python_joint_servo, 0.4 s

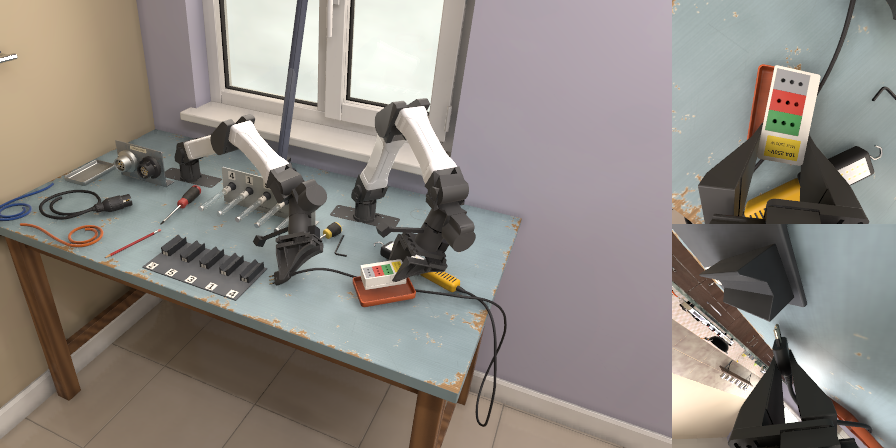R joints 64 64 47 21 122 -36, 444 220 25, 75 33 -57, -65 23 -73, 14. L joints -45 25 93 69 71 78, 367 471 65, 14 -31 -94, -84 -55 5, 50. Camera 1415 703 853, -80 -29 -53, -36 93 3
right.servo_j([1.110, 1.119, 0.821, 0.362, 2.126, -0.637])
right.gripper.move(0.014)
left.servo_j([-0.780, 0.428, 1.626, 1.208, 1.248, 1.359])
left.gripper.move(0.050)

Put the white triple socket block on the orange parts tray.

right.gripper.move(0.004)
left.servo_j([-0.789, 0.408, 1.706, 1.134, 1.236, 1.366])
left.gripper.move(0.040)
